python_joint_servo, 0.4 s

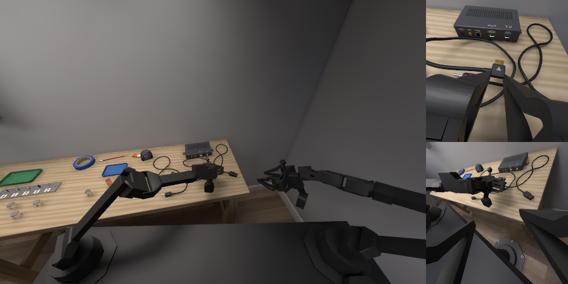R joints 44 -35 143 32 20 159, 269 -217 233, 46 69 -56, 71 -66 -23, 66. L joints 61 52 59 125 -63 84, 487 17 64, 76 14 -63, 6 -99 -15, 19. Camera -121 -2 720, 79 -2 -61, -2 -100 0
right.servo_j([0.771, -0.613, 2.497, 0.552, 0.342, 2.779])
right.gripper.move(0.066)
left.servo_j([1.056, 0.903, 1.029, 2.173, -1.091, 1.466])
left.gripper.move(0.019)

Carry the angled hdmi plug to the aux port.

left.servo_j([0.912, 0.964, 0.963, 2.246, -0.972, 1.416])
left.gripper.move(0.014)
